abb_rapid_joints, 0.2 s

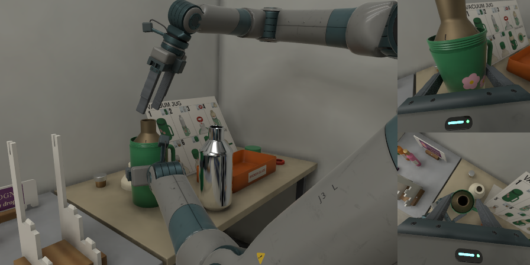R joints 102 46 -98 109 75 -76 66, 688 -243 284, 43 0 -90, 0 -100 0, 76. L joints 35 -2 -52 76 -152 23 -1, 705 -258 91, 59 -77 -24, -80 -61 0, 109. Torso joints 731. Camera 295 502 387, 31 -93 -21, -95 -31 0
T_ROB_R: MoveAbsJ [102.2,45.7,-98.4,108.8,74.6,-76.4,65.8], vmax, fine, tool0;
T_ROB_R: g_MoveTo 75.9;
T_ROB_L: MoveAbsJ [34.9,-1.9,-52.4,76.5,-152.4,23.4,-1.5], vmax, fine, tool0;
T_ROB_L: g_MoveTo 109.0;
Set_torso [730.9];

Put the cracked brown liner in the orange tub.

T_ROB_R: MoveAbsJ [102.1,45.7,-98.4,108.8,74.6,-75.9,65.6], vmax, fine, tool0;
T_ROB_L: MoveAbsJ [35.0,-1.9,-52.5,76.4,-152.3,23.4,-1.5], vmax, fine, tool0;
T_ROB_L: g_MoveTo 99.0;
